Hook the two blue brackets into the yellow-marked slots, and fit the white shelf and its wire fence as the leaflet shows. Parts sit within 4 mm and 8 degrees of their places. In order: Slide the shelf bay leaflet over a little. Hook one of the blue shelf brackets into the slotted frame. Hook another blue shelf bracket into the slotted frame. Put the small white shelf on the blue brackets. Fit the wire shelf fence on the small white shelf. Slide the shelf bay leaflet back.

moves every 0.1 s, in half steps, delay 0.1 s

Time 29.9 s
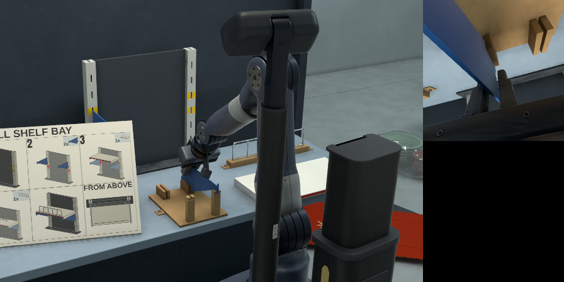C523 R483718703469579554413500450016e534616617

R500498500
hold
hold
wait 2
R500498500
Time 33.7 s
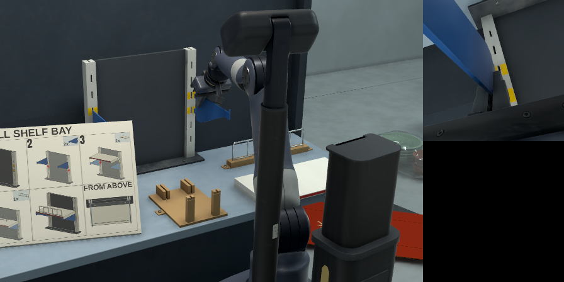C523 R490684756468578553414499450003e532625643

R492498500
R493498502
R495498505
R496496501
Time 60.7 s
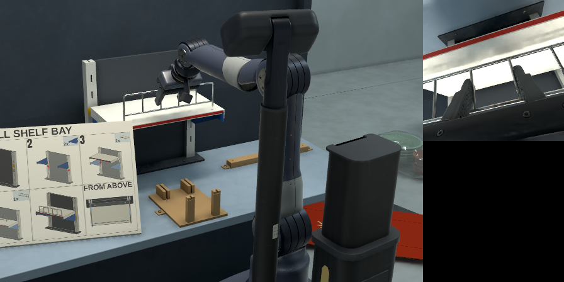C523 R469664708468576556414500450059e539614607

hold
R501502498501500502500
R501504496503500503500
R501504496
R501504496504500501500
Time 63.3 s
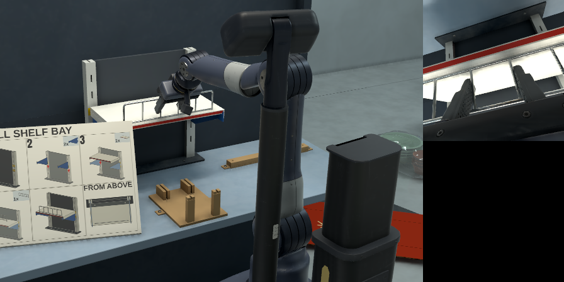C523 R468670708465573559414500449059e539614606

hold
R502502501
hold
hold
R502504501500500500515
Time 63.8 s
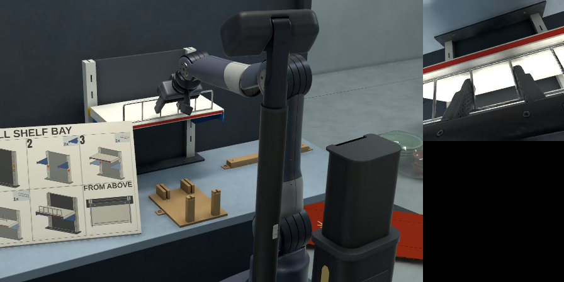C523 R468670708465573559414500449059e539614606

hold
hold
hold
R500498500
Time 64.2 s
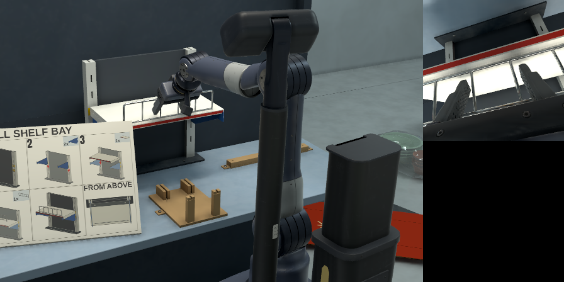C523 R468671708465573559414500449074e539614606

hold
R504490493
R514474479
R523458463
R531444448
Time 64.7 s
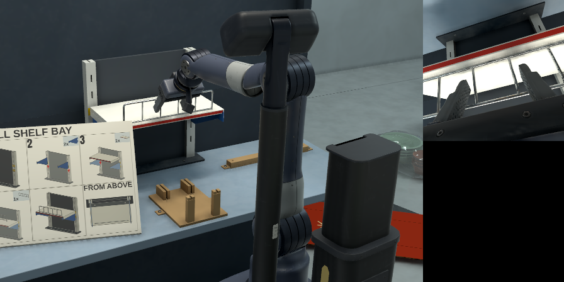C523 R471666704465572560414500449074e543614602

R536442439
R537448436
R535460443
R527470456
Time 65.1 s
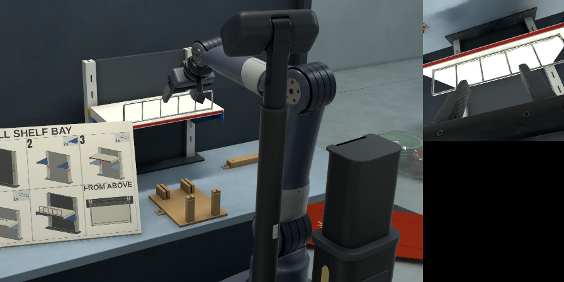C523 R479654691465572560414500449074e552615590

R516480471
R508492488
hold
hold
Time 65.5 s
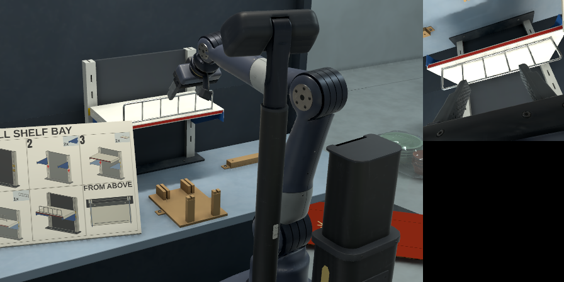C523 R481652687465573559414500449074e555616586

hold
hold
R484510483500504500500
R467524464500506500500
R451538447500506500500
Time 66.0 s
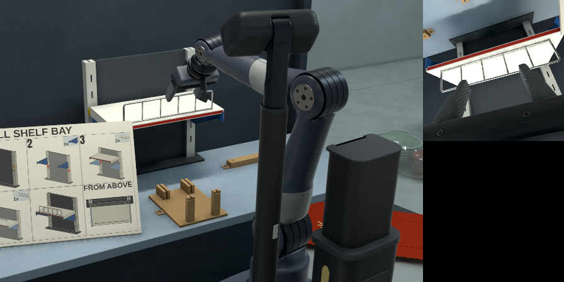C523 R478654684466573560413500451074e556616587

R442542440498506499500
R437546435498508499500
R437548435499508502500
R433550434499508502500
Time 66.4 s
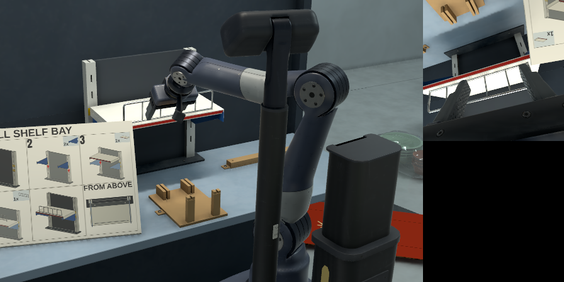C523 R465663671470573562410501456074e558616592

R434548438500508500500
R431548441498508499500
R431550443498508501500
R428552445499508502500
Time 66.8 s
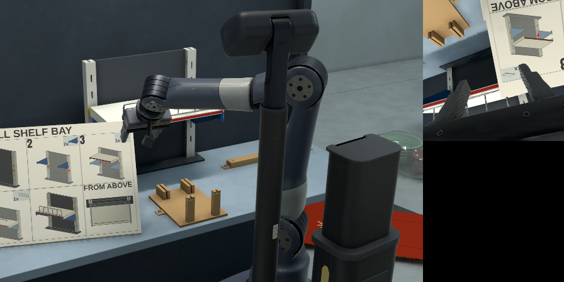C523 R451674657474573563408501462074e549614600

R428552446499506502500
R427552450498506499500
R424552454498506499500
R421554455499506502500
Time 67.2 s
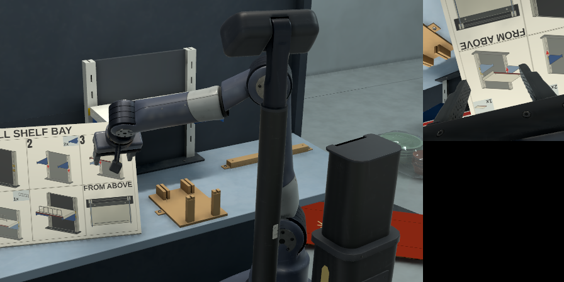C523 R432687644478573565405500468074e526616602

R423554456499506502500
R425552458500506500500
R423552457500506500500
R423552457499506502500
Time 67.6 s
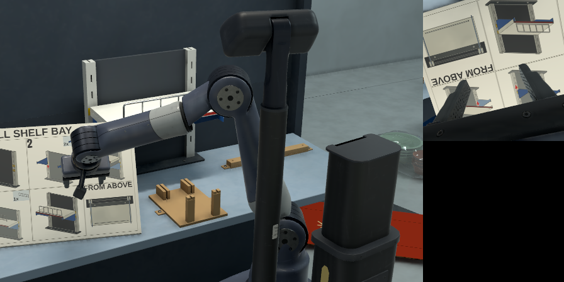C523 R417697636481573566404501472074e510621600

R425554462499506502500
R440552485500504500500
R454550508500502500500
R472538525
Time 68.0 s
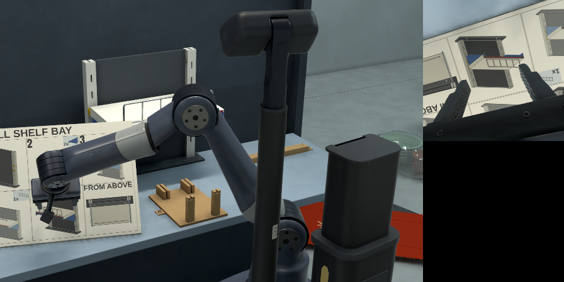C523 R402709630484573567403501476074e491631597

R489524532
R501512534
R505504528
R506500524
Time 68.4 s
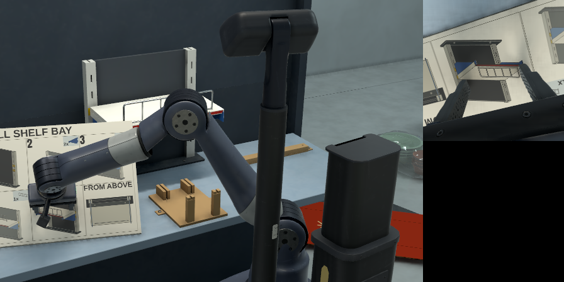C523 R400714637484573567403500476074e486634600

R506500524
R507500527
R507500527
R504500516
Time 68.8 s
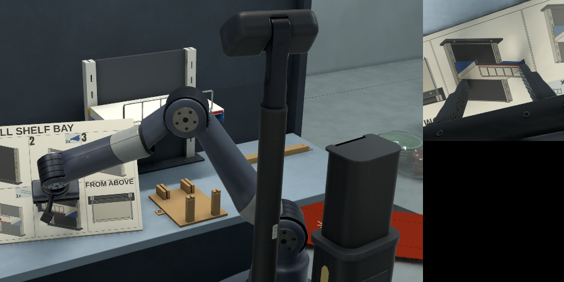C523 R401714642484573567403500476074e487634602

hold
hold
R506482485
R511462468
R514444452
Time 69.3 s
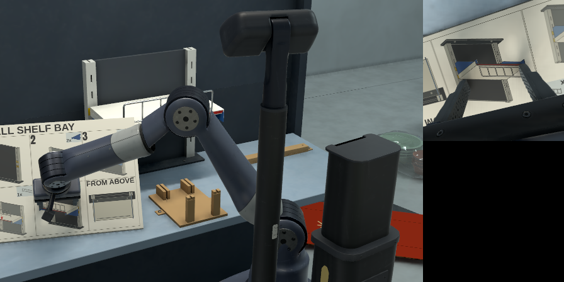C523 R401712641484573567403500476074e489632601

R515440446
R513448454
R510458465
R505478481
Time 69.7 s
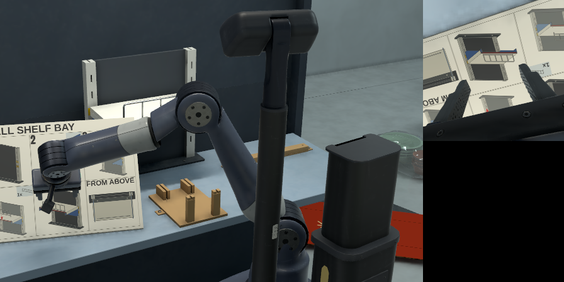C523 R404702631484573567403500476074e493629598

hold
R502500501
hold
hold
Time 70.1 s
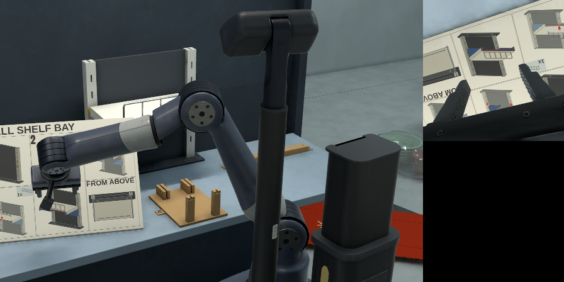C523 R404699629484573567403500476074e494629597

hold
hold
hold
hold
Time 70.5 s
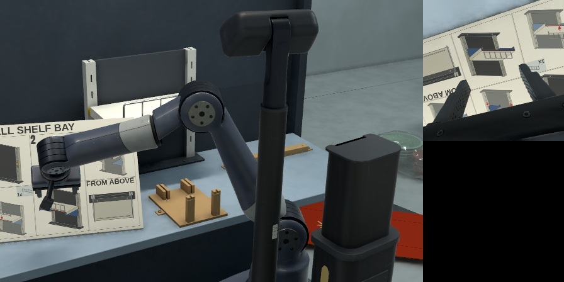C523 R404699629484573567403500476074e494629597

hold
hold
hold
hold
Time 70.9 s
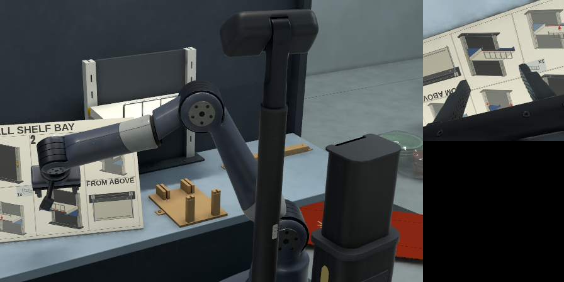C523 R404699629484573567403500476074e494629597

done
